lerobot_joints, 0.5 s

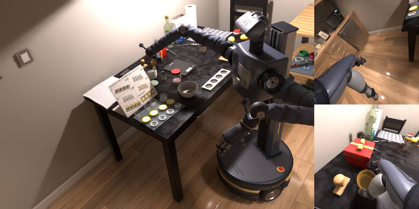R joints -58 129 -1 58 100 -65 153, 453 -772 808, 25 -40 -88, -84 -54 0, 56, tips 15 10 124, 21 81 125, 4 82 125, -13 76 122, -28 77 109. L joints 46 100 -30 121 93 -65 18, 431 399 940, 0 0 -100, -99 17 0, 96, tips 15 12 123, 21 -106 124, 4 -106 125, -13 -107 122, -28 -104 102. Torso joints 531. Base. Camera 875 1123 1875, -16 -77 -61, -94 31 -15
{"right_j1.pos": -57.6, "right_j2.pos": 129.2, "right_j3.pos": -1.3, "right_j4.pos": 57.6, "right_j5.pos": 100.2, "right_j6.pos": -64.6, "right_j7.pos": 153.3, "right_grip.pos": 59, "right_thumb_x.pos": 15.1, "right_thumb_y.pos": 10.4, "right_thumb_z.pos": 124.2, "right_index_x.pos": 21.2, "right_index_y.pos": 81.4, "right_index_z.pos": 125.2, "right_middle_x.pos": 3.6, "right_middle_y.pos": 82.0, "right_middle_z.pos": 125.3, "right_ring_x.pos": -12.7, "right_ring_y.pos": 76.5, "right_ring_z.pos": 121.5, "right_little_x.pos": -27.7, "right_little_y.pos": 77.1, "right_little_z.pos": 109.2, "left_j1.pos": 46.1, "left_j2.pos": 99.5, "left_j3.pos": -30.0, "left_j4.pos": 121.4, "left_j5.pos": 93.3, "left_j6.pos": -65.0, "left_j7.pos": 18.4, "left_grip.pos": 100, "left_thumb_x.pos": 15.1, "left_thumb_y.pos": 12.0, "left_thumb_z.pos": 123.1, "left_index_x.pos": 21.1, "left_index_y.pos": -105.7, "left_index_z.pos": 124.2, "left_middle_x.pos": 4.0, "left_middle_y.pos": -106.2, "left_middle_z.pos": 125.3, "left_ring_x.pos": -12.5, "left_ring_y.pos": -106.9, "left_ring_z.pos": 121.6, "left_little_x.pos": -28.1, "left_little_y.pos": -104.4, "left_little_z.pos": 102.2, "t1.pos": 530.8, "forward.pos": 0.0, "left.pos": 0.0, "turn_left.pos": 0.0}

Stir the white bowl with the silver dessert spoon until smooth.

{"right_j1.pos": -23.8, "right_j2.pos": 130.0, "right_j3.pos": -19.1, "right_j4.pos": 86.3, "right_j5.pos": 83.8, "right_j6.pos": -55.3, "right_j7.pos": 148.7, "right_grip.pos": 43, "right_thumb_x.pos": 15.4, "right_thumb_y.pos": 27.9, "right_thumb_z.pos": 122.2, "right_index_x.pos": 20.9, "right_index_y.pos": 71.7, "right_index_z.pos": 124.3, "right_middle_x.pos": 4.0, "right_middle_y.pos": 74.2, "right_middle_z.pos": 124.0, "right_ring_x.pos": -12.1, "right_ring_y.pos": 75.5, "right_ring_z.pos": 121.4, "right_little_x.pos": -27.7, "right_little_y.pos": 77.5, "right_little_z.pos": 109.2, "left_j1.pos": 46.0, "left_j2.pos": 99.6, "left_j3.pos": -30.1, "left_j4.pos": 121.4, "left_j5.pos": 93.2, "left_j6.pos": -64.8, "left_j7.pos": 18.4, "left_grip.pos": 100, "left_thumb_x.pos": 15.1, "left_thumb_y.pos": 12.0, "left_thumb_z.pos": 123.1, "left_index_x.pos": 21.1, "left_index_y.pos": -105.7, "left_index_z.pos": 124.2, "left_middle_x.pos": 4.0, "left_middle_y.pos": -106.2, "left_middle_z.pos": 125.3, "left_ring_x.pos": -12.5, "left_ring_y.pos": -106.9, "left_ring_z.pos": 121.5, "left_little_x.pos": -28.1, "left_little_y.pos": -104.4, "left_little_z.pos": 102.2, "t1.pos": 531.4, "forward.pos": 0.0, "left.pos": 0.0, "turn_left.pos": 0.0}
